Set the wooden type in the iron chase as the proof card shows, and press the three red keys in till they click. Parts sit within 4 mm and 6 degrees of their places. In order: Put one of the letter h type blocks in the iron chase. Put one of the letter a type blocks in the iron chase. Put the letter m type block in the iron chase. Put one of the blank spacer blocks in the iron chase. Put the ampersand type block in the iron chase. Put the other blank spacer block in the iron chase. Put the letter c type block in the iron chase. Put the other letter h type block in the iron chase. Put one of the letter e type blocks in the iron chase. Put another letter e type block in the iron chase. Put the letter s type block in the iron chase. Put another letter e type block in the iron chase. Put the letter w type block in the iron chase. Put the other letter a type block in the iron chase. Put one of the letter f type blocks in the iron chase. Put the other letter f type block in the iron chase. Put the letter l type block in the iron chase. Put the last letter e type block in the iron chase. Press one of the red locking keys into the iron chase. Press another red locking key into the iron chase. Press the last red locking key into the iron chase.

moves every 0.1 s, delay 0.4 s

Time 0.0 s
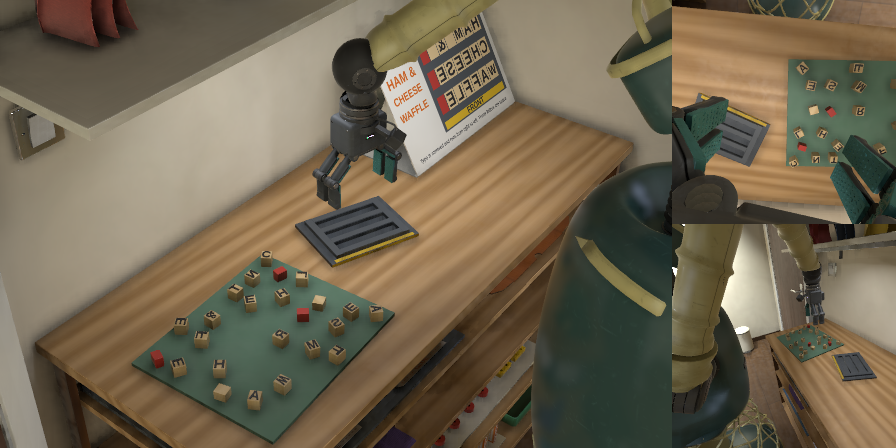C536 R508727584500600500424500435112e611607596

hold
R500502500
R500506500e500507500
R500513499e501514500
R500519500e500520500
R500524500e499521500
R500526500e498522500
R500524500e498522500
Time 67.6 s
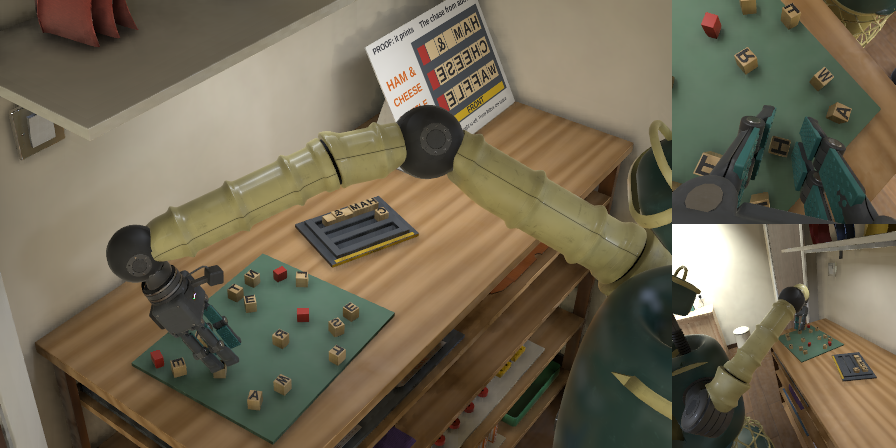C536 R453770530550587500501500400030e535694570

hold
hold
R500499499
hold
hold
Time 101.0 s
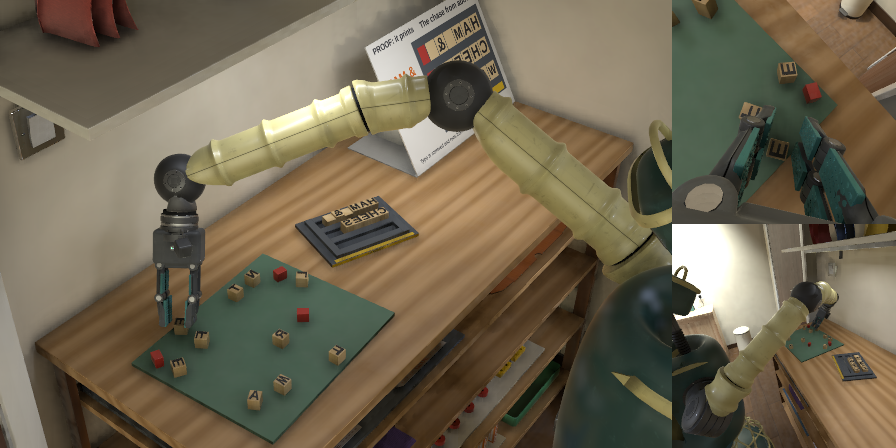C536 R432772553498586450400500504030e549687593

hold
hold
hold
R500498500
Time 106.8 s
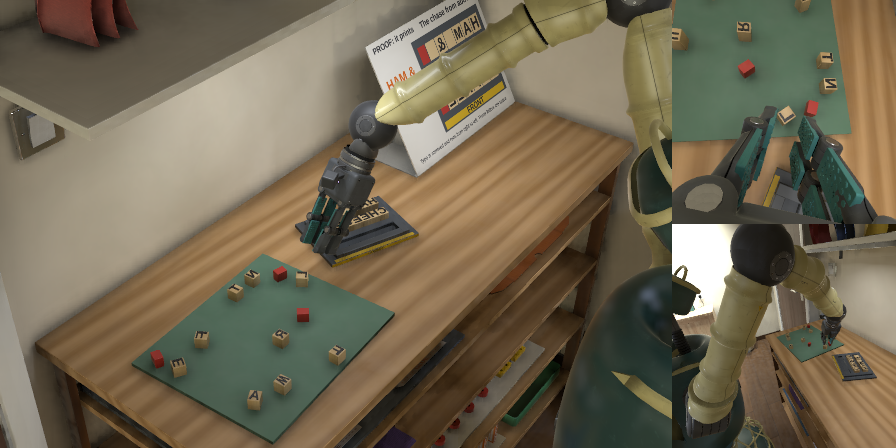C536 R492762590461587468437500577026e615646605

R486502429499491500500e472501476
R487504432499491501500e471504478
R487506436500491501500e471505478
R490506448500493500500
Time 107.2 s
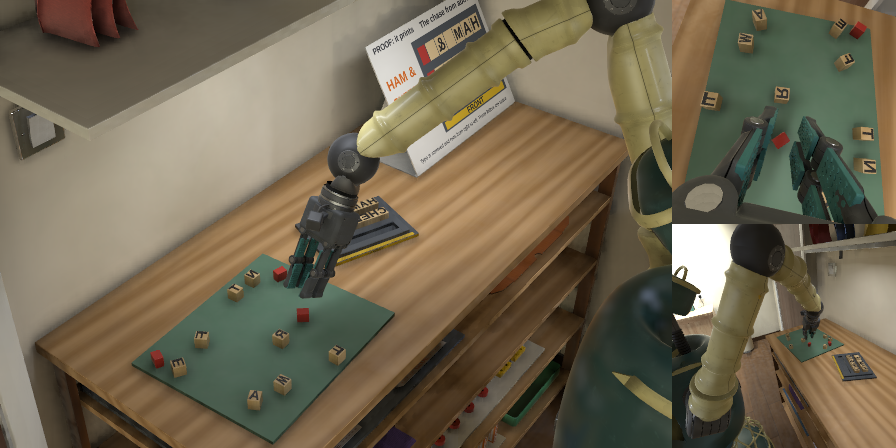C536 R486762559466587464427500568026e604644593

R493506464499495500500
R496503481
R499501493
hold
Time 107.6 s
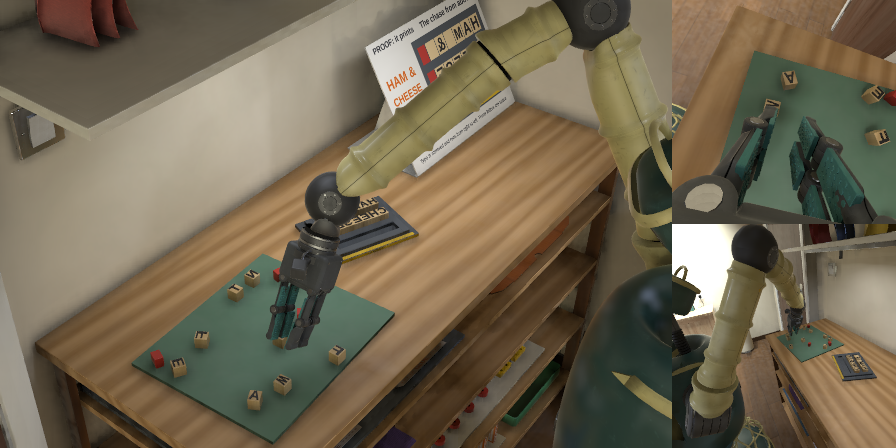C536 R480763530471587460418500558026e592644581

R500500500
hold
R500500501
hold
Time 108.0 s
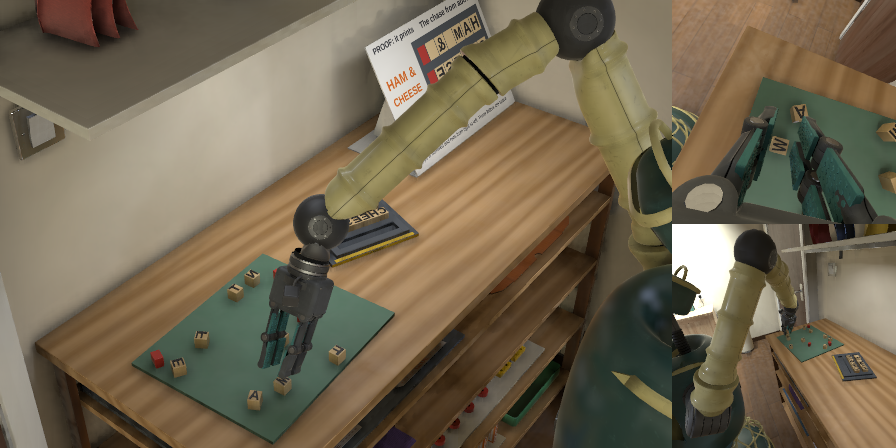C536 R479765520473587458416500554026e587645577

R500500501
R500500501
hold
hold
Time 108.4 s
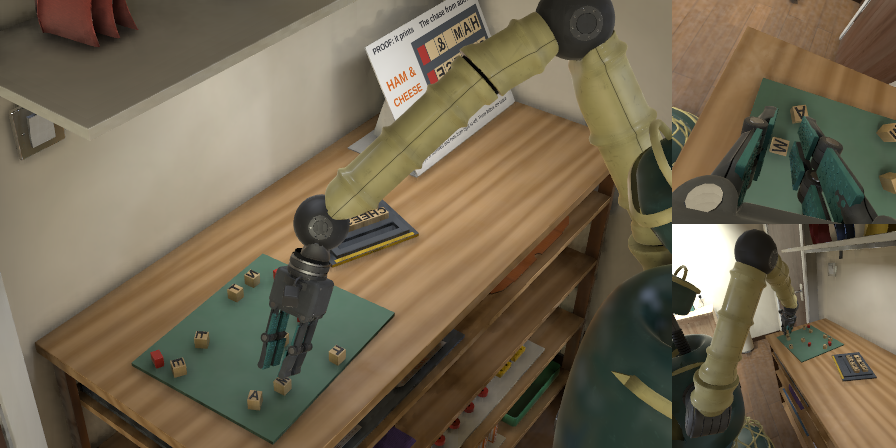C536 R478765520473587458416500554026e587646577

hold
R499505500500500500504
R498510501
R498514501
R499513501
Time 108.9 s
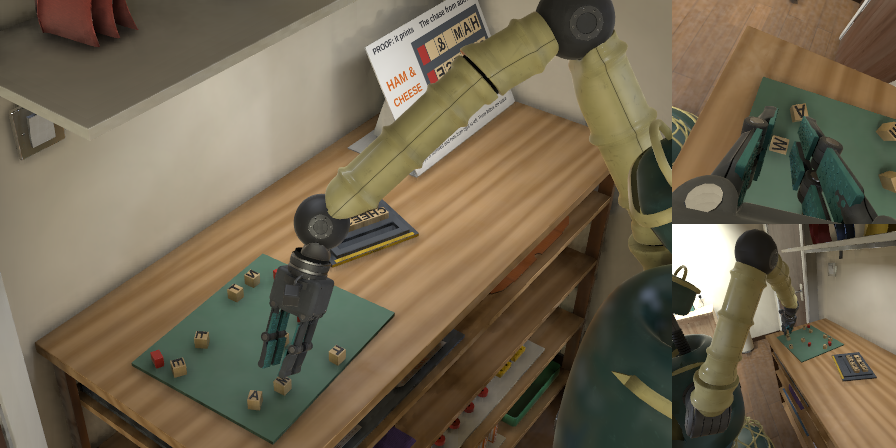C536 R479765520473587458416500554026e587646578

R500510500
R500507500
R500504500
hold
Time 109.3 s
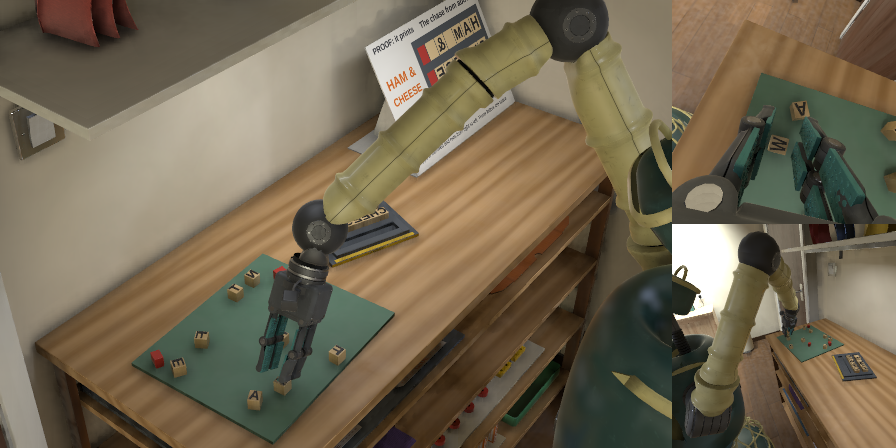C536 R478769521473587458416500554030e585647578

hold
hold
hold
R500500499
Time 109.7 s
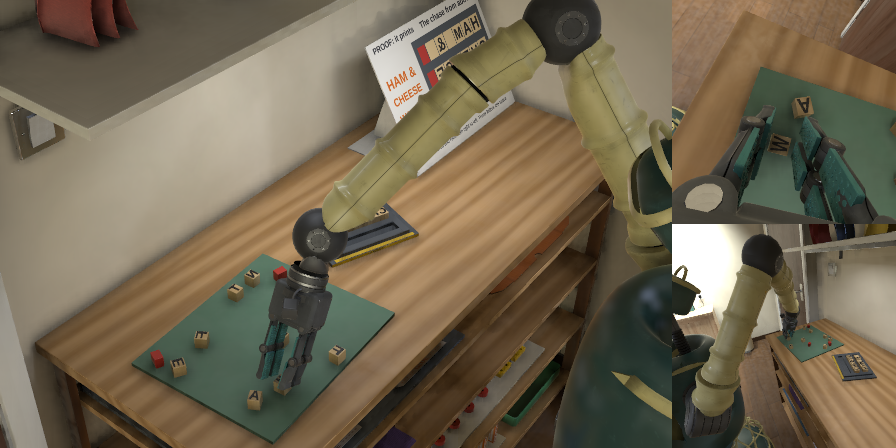C536 R478772521473587458416500554030e583649579

hold
R500500499
hold
hold
R500500500500500500484
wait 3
R500493499
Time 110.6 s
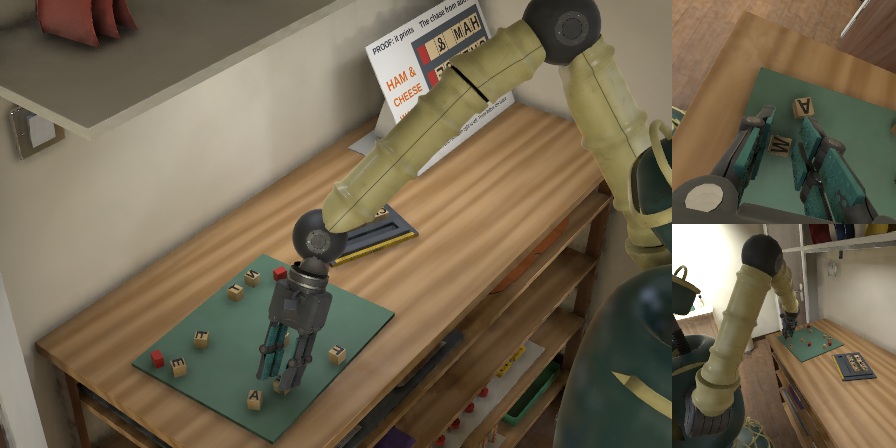C536 R478772520473587458416500554030e583648579

R500482499500500500492
R502478500500498500500
R505483502500494500500
R511489506500489500500
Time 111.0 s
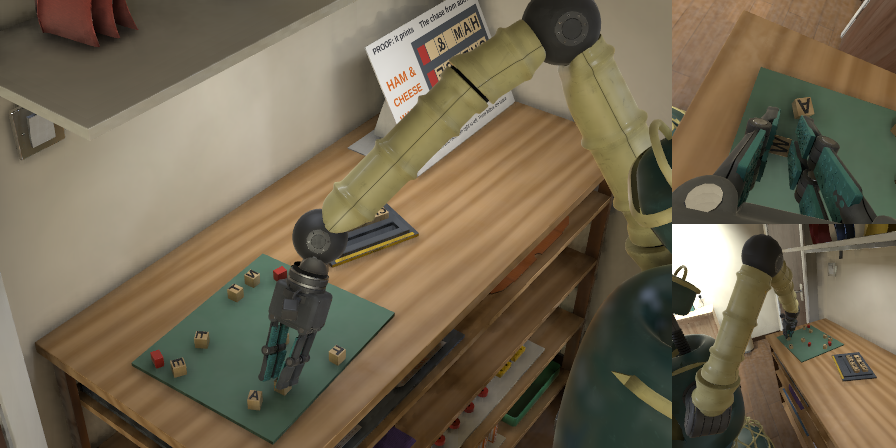C536 R478772520473587458416500554021e583649579

R519492509500482500500e508509534
R528494514500474500500
R536495523500466499500
R543496531500461499500
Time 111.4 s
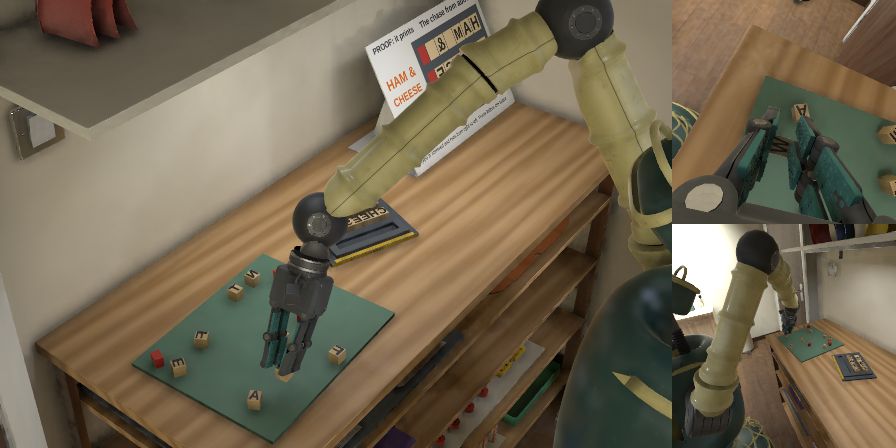C536 R479765521475587457413500549021e587646579

R546497539500458499500e512525555
R546498545500457499500e512526550
R545500552500456499500e512525544
R542500557501457499500e512524537
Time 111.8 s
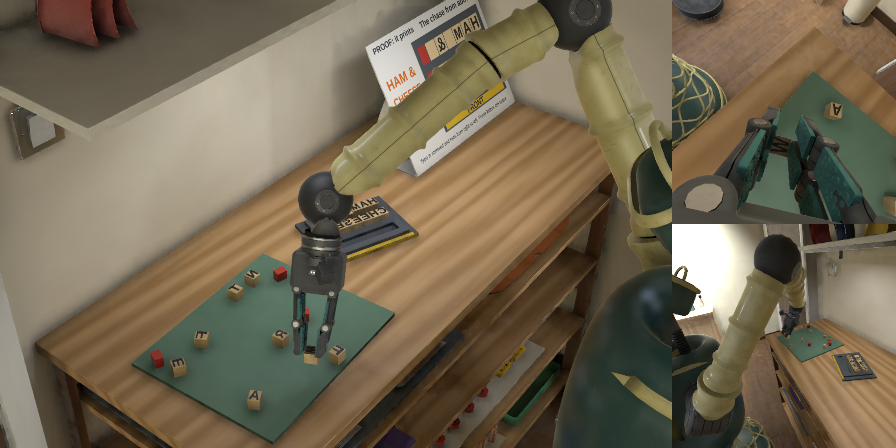C536 R490762527491587451401499517021e591651596

R538500562501458498500e513521532
R534501566501458498500e512520528
R528500568502459499500e512518525
R522500570502460499500e512517522
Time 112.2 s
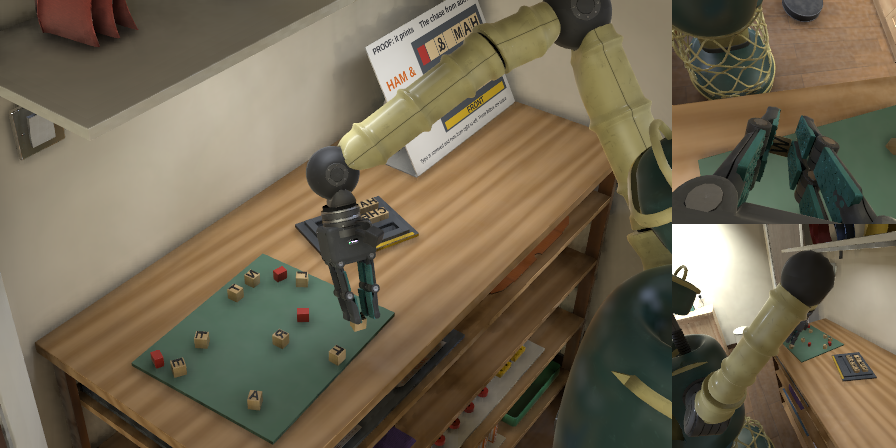C536 R512761549524587456414498449021e598662618

R517500571502460499500e512516520
R512502573502460499500e512517519
R507503573502461499500e512517519
R501505570501462499500e510506509
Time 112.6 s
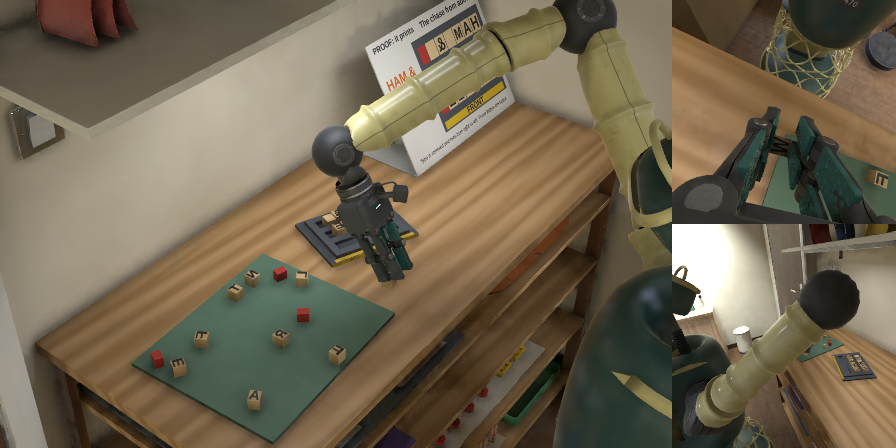C536 R525761578544587478458499409021e605671632

R496506566501464500500e509496501
R494505553502470500500e507489494
R494504536502479500500e504490493
R496503520502487500500e502495496
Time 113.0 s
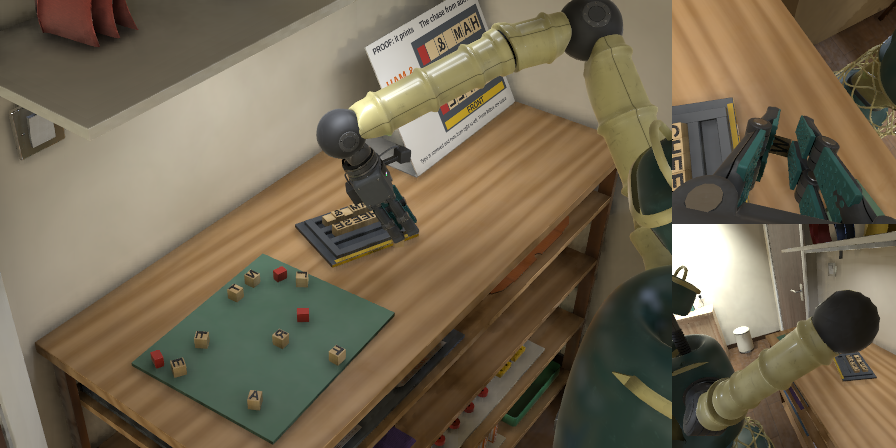C536 R530762609549587506513499401021e611679642

R498501508
hold
hold
hold
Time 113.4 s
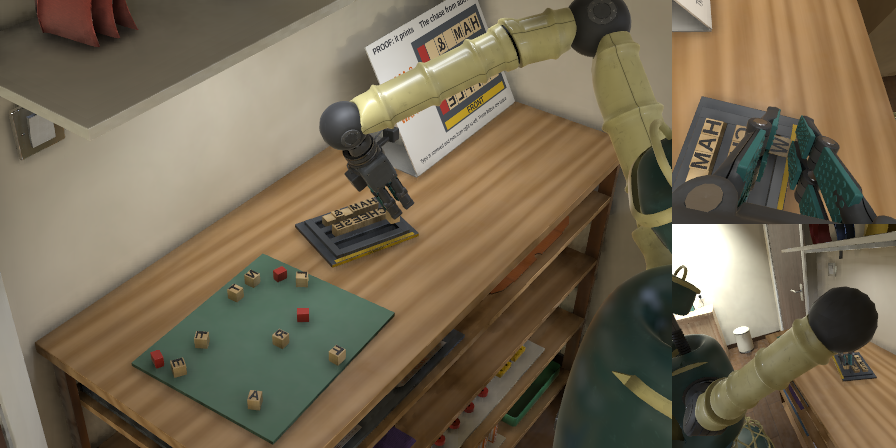C536 R528765629544586524549499413021e614676641

R500506500
R500513499
R500515499
R500512500
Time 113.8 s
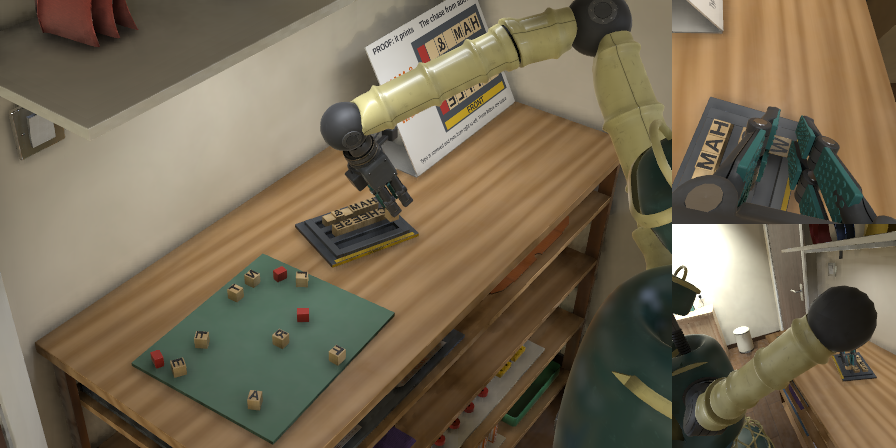C536 R527765630543586526552500414021e614676641

R502509501
R502507501
R502504501
R501502500500500500500
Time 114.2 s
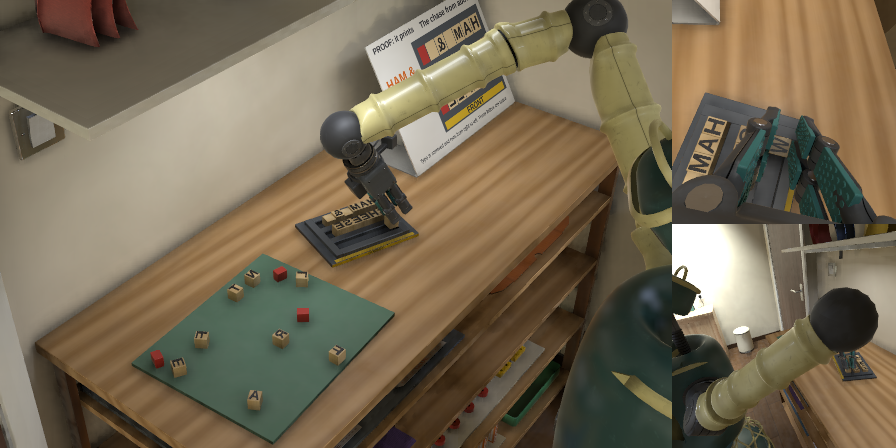C536 R527770630543586526552500414021e613677641

R501501500
hold
R501501500500500500510
R501501500500500500505
